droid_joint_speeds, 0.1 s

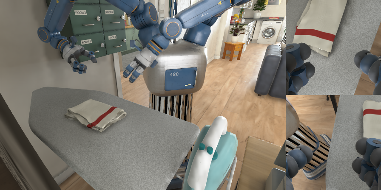R joints 38 44 -58 97 -129 -97 110, 204 -480 1056, 33 73 -60, 77 -58 -28, 52, tips 0 -38 116, 15 36 118, -15 37 117. L joints -5 73 46 100 -74 24 67, 365 -279 1043, -4 -65 -76, -91 33 -24, 52, tips 0 38 116, 15 -37 118, -15 -36 117. Torso joints 309. Camera 958 -319 1254, -88 11 -46, 15 99 -4

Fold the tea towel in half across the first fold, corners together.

done
